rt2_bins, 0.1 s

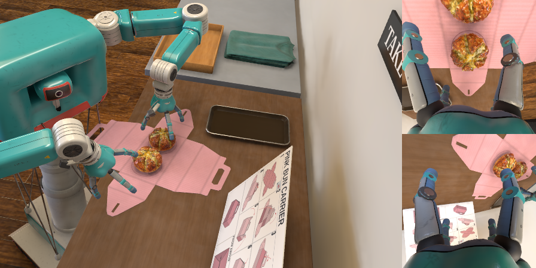R 506 -97 205, 7 48 -87, 8 87 49, 126, tips 0 -73 123, 72 0 123, 0 72 123, -72 0 123. L 361 235 102, 0 -1 -100, -46 -89 1, 126, tips 0 73 123, 93 0 111, 0 -73 123, -93 0 111. Base. Camera 1077 -527 975, -44 61 -66, 77 63 8

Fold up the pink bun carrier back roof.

0 128 128 128 128 128 128 0 128 128 128 128 128 128 128 128 128 128 128 128 128 128 128 128 128 128 0 128 128 128 128 128 128 128 128 128 127 128 127 128 128 128
